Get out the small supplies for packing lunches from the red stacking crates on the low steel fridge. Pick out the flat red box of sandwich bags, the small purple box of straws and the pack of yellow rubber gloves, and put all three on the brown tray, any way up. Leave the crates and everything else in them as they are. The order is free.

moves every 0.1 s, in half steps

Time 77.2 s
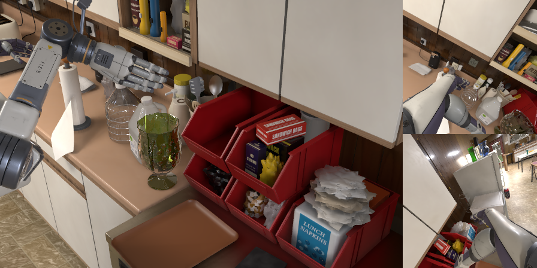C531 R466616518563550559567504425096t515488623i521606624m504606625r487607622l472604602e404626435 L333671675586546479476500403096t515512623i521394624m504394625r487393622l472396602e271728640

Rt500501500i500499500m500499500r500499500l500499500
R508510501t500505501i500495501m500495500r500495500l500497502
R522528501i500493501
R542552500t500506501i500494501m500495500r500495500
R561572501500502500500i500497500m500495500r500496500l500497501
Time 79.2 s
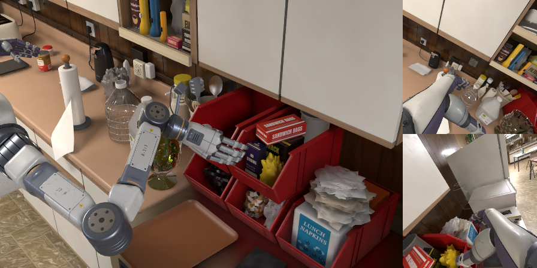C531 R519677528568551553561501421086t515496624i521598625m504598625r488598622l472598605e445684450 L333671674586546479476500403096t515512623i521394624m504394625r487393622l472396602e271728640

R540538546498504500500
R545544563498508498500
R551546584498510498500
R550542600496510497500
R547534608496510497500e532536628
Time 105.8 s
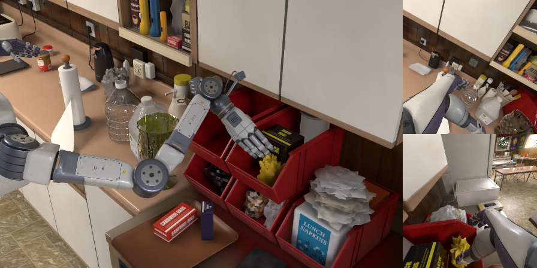C531 R543694556560577521533500405087t515495625i521599626m504595627r487597622l472593608e461695510 L333671675586546479476500403096t515512623i521394624m504394625r487393622l472396602e271728640

R502508502497496504500i500505499
R502510502l500506497
R504508501499496504500
R504510501
R504510501499496504500
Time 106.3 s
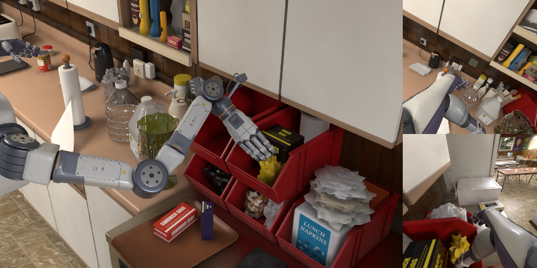C531 R544697556557579522535500406094t515493624i521601625m504601625r487602621l472600605e461695510 L333671675586546479476500403096t515512623i521394624m504394625r487393622l472396602e271728640

R502510502497496504500
R502510502497494504500
R502510502497494504500
R504510503
R504510503499496504500
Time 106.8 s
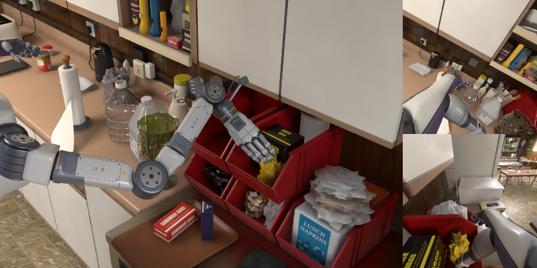C531 R544699557554581522539500408094t515492624i521601625m504601625r487602621l472600605e461696510 L333671675586546479476500403096t515512623i521394624m504394625r487393622l472396602e271728640

R502510502499496504500
R502510500499496504500
R502510500497496504500
R504510501497496504500
R504510503498496502500
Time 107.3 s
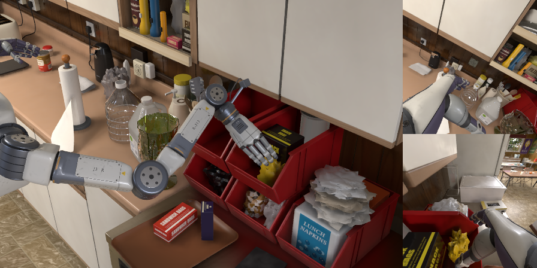C531 R545702557550583523542500409094t515492624i521601625m504601625r487602621l472600605e461696510 L333671675586546479476500403096t515512623i521394624m504394625r487393622l472396602e271728640

R504508503500496502500
R502510502499496504500
R502508500499496504500
R502508500
R502506500500498502500
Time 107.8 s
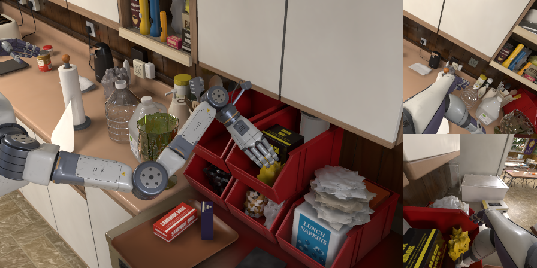C531 R545704557548584524545500411094t515492624i521601625m504601625r487602621l472600605e461697510 L333671675586546479476500403096t515512623i521394624m504394625r487393622l472396602e271728640

R500506500498498502500
R500502502
hold
hold
hold
R508520503
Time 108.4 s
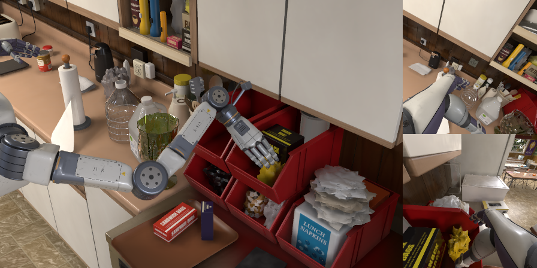C531 R545705557547585524546500411094t515492624i521601625m504601625r487602621l472600605e461697510 L333671675586546479476500403096t515512623i521394624m504394625r487393622l472396602e271728640

R515538508
R521552511
R522552513
R521550511
R519544511
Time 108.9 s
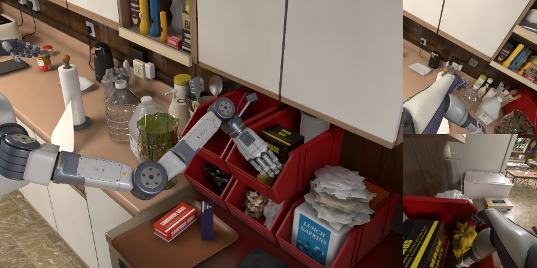C531 R550717560547585524546500411094t515492624i521601625m504601625r487602621l472600605e460699514 L333671675586546479476500403096t515512623i521394624m504394625r487393622l472396602e271728640

R517536509
R515530508
R510516503
R504506503
hold
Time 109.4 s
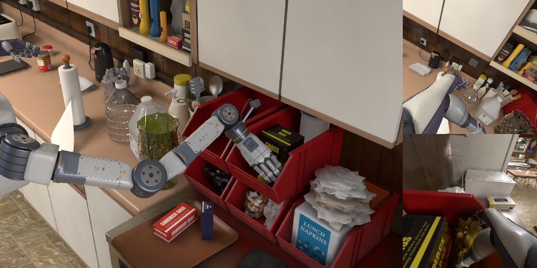C531 R553722561547585524546500411094t515492624i521602625m504601625r487602621l472600605e459700517 L333671675586546479476500403096t515512623i521394624m504394625r487393622l472396602e271728640

Rt500505500m500495500r500495500l500495502
hold
Rt500504500m500495500r500495500l500495502
Rt500504500m500495500r500495500l500494502
Rt500504500m500495500r500495500l499494501
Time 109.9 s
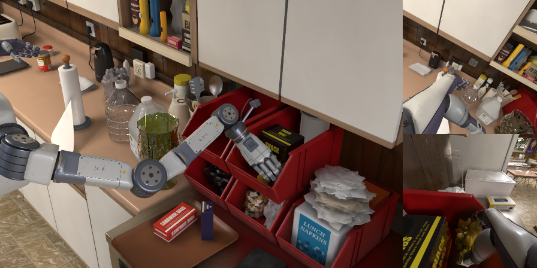C531 R553722561547585524546500411084t515499625i521602625m504594625r487595621l473587610e459700517 L333671675586546479476500403096t515512623i521394624m504394625r487393622l472396602e271728640

Rt500504500m500495500r500495500l499497500
Rt500504500m501500500r500495500l499500499
Rt500501500i500498500m500499500r500499500l499510497
Rt500506501i500496501m500498500r500501500
Rt500509501i500495501m500496500
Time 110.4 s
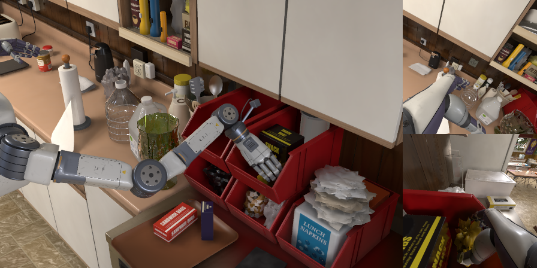C531 R553722561547585524546500411079t515502625i521600626m504593625r487591621l473591609e459700517 L333671675586546479476500403096t515512623i521394624m504394625r487393622l472396602e271728640

R498496500t500511501i500495502m500496500
R494480499t500510500i500495501m500495500e505490493
R488460498i500494501
R482440497
R479430495t502511500i500498500m500499500
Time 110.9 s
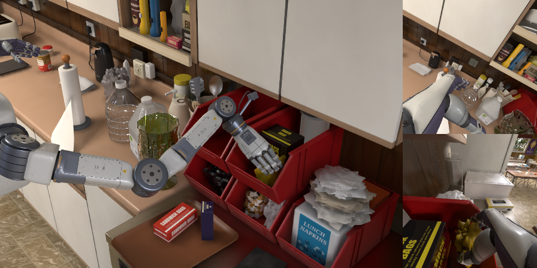C531 R550713561547585524546500411076t514502625i521596627m504590625r487591621l472592608e460698515 L333671675586546479476500403096t515512623i521394624m504394625r487393622l472396602e271728640

R473414488500496500500t502512501
R467406479500492500500
R453418461500484500500
R443442447500476500500e503504409
R449468448500478502500
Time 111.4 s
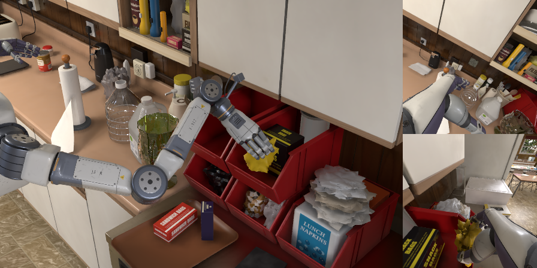C531 R539695553544585529556499417075t515503625i521596627m504590625r487591621l472592608e462696504 L333671675586546479476500403096t515512623i521394624m504394625r487393622l472396602e271728640

R463480462500482502500
R482492483
R494498497500496500500
hold
hold
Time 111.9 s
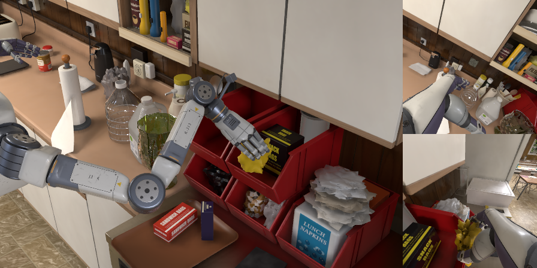C531 R536693550542585532561500421074t515504625i521596627m504590625r487591621l472592608e461696495 L333671675586546479476500403096t515512623i521394624m504394625r487393622l472396602e271728640

hold
hold
R480504487
R457512476
R431522458
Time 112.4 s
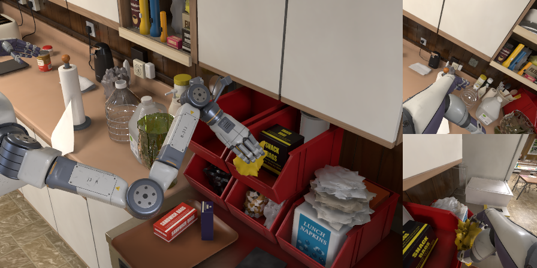C531 R531695547542585532561500421073t515505625i521596627m504590625r487591621l472592608e460698492 L333671675586546479476500403096t515512623i521394624m504394625r487393622l472396602e271728640

R415530447e475524418
R403542444e469524409
R402556448e462524410
R407570456500502502500e459524419
R414580463e456520425
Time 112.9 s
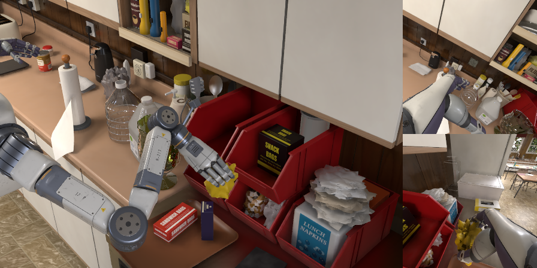C531 R508708535543585532560500420073t515505625i521596627m504590625r487591621l472592608e452704471 L333671675586546479476500403096t515512623i521394624m504394625r487393622l472396602e271728640

R423590473e455522433
R428600480e456520443
R436606485e460522456
R441608489500502500500e462524466
R446610494e463530475
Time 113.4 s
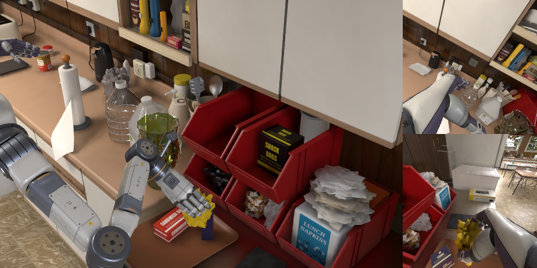C531 R491733531543584531559500419073t515505625i521596627m504590625r487591621l472592608e441710458 L333671675586546479476500403096t515512623i521394624m504394625r487393622l472396602e271728640

R448612497e462532480
R452610497e464534487
R456608496e465534491
R472592496e470530496
R488574498e480524501
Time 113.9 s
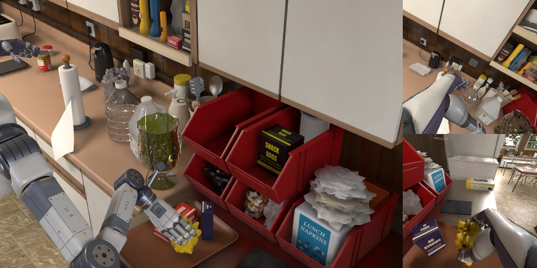C531 R481758530543585531559500419073t515505625i521596627m504590625r487591621l472592608e432718455 L333671675586546479476500403096t515512623i521394624m504394625r487393622l472396602e271728640

R498552500e487516504
R500536500e493510503
R500516500
hold
R500502500
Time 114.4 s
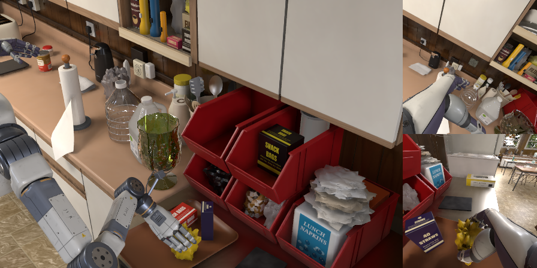C531 R481764530543585531559500419073t515505625i521596627m504590625r487591621l472592608e430720455 L333671675586546479476500403096t515512623i521394624m504394625r487393622l472396602e271728640

R502502500
hold
Rt500504500
R502498500t500499500l500501500
Rt500498500i500502499m500502500r500502500l500502499
Rt500496500m500505500r500505500l500504498
R500498500t500489499i500506498m500514500r500511500l500511495
Rt500487498i500510497r500509500l500509496
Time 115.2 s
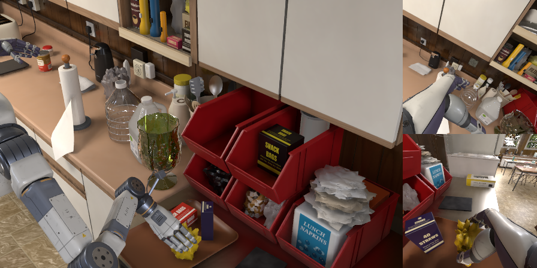C531 R481764530543585531559500419082t515499625i521595627m504596626r487597622l472598606e431720455 L333671675586546479476500403096t515512623i521394624m504394625r487393622l472396602e271728640

Rt500491499i500512497r500507500
R500498500i500509497r500504500
R498490500t500498500m500503500r500504500l500502499
R494472497
R493448491
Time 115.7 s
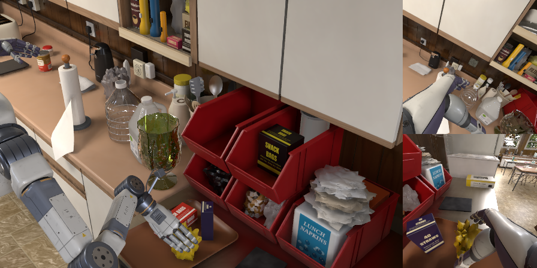C531 R481762530543585531559500419096t515489623i521606624m504606626r487607622l472604602e431719454 L333671675586546479476500403096t515512623i521394624m504394625r487393622l472396602e271728640

R494422485t500499500
R504408474e522442475
R518404460e522418463
R529412450e519396454
R534424448
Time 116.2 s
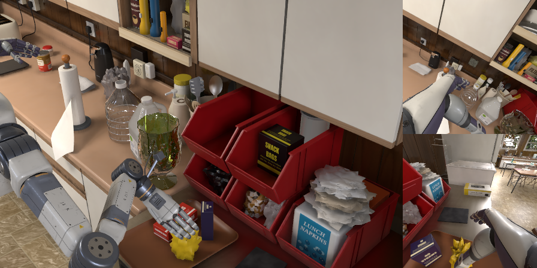C531 R483741522543585531559500419096t515488623i521606624m504606626r487607622l472605602e435703447 L333671675586546479476500403096t515512623i521394624m504394625r487393622l472396602e271728640

R528438458
R520456473
R512474486
R507488493
hold
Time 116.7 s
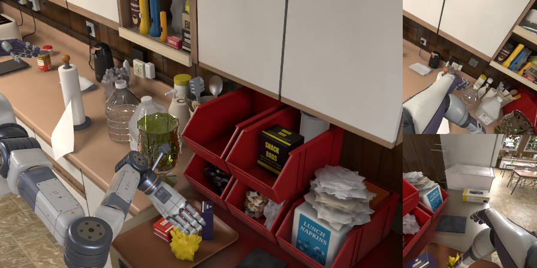C531 R488731516543585531559500419096t515488623i521606624m504606625r487607622l472605602e435688441 L333671675586546479476500403096t515512623i521394624m504394625r487393622l472396602e271728640

hold
R500502500500502500500
hold
R500500500
hold
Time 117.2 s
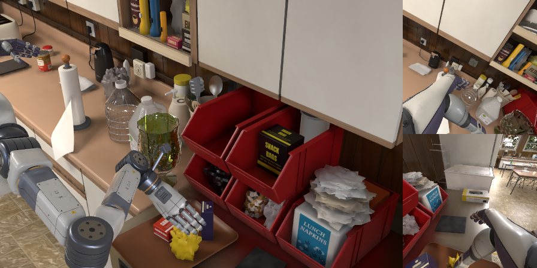C531 R488731516543585531559500419096t515488623i521606624m504606625r487607622l472605602e436688441 L333671675586546479476500403096t515512623i521394624m504394625r487393622l472396602e271728640

hold
hold
hold
hold
hold
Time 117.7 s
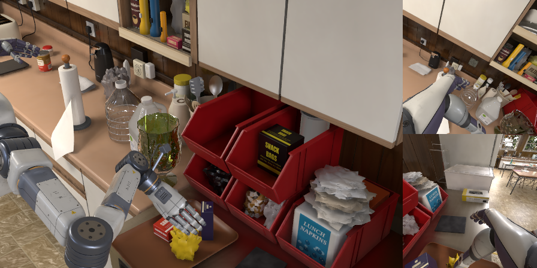C531 R488731516543585531559500419096t515488623i521606624m504606625r487607622l472605602e436688441 L333671675586546479476500403096t515512623i521394624m504394625r487393622l472396602e271728640

hold
hold
hold
hold
hold
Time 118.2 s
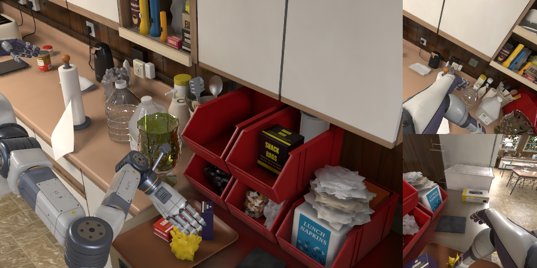C531 R488731516543585531559500419096t515488623i521606624m504606625r487607622l472605602e436688441 L333671675586546479476500403096t515512623i521394624m504394625r487393622l472396602e271728640

done
